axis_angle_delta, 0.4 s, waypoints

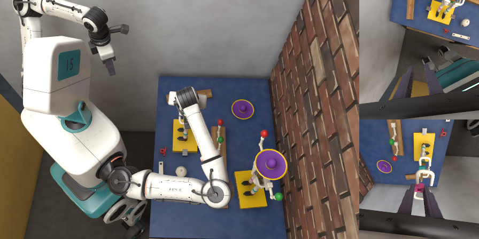R 436 -169 375, 36 26 -90, -59 80 0, 23. L 302 119 456, -1 0 -100, -39 -92 0, 30. Base. Camera -40 -561 1474, 33 30 -90, 69 -72 1

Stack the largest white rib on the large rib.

right position: 0.5 1.2 -1.3; rotation: 0.04 -0.04 1.00 6.2; gripper: 0.0
left position: 0.0 0.0 0.0
base: 0.0 0.0 0.0
